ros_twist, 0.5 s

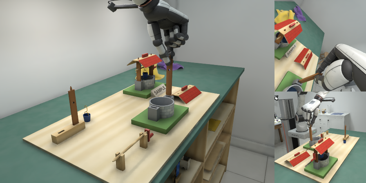R 518 -398 210, -20 -6 -98, -12 -99 9, 0, tips 20 54 176, 23 76 178, 9 64 89, -14 61 80, -31 60 72. Base. Camera 211 282 361, 51 -79 -34, -84 -54 -2

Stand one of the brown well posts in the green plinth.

twist: {linear: {x: 0.000, y: 0.000, z: -0.023}, angular: {x: 0.00, y: 0.00, z: -0.01}}
gripper: {position: 0.000}
thumb: {thumb_x: 0.000, thumb_y: 0.000, thumb_z: 0.000}
index: {index_x: 0.000, index_y: 0.000, index_z: 0.000}
middle: {middle_x: 0.000, middle_y: 0.000, middle_z: 0.000}
ring: {ring_x: 0.000, ring_y: 0.000, ring_z: 0.000}
little: {little_x: 0.000, little_y: 0.000, little_z: 0.000}
cmd_vel: {linear: {x: 0.000, y: 0.000}, angular: {z: 0.000}}
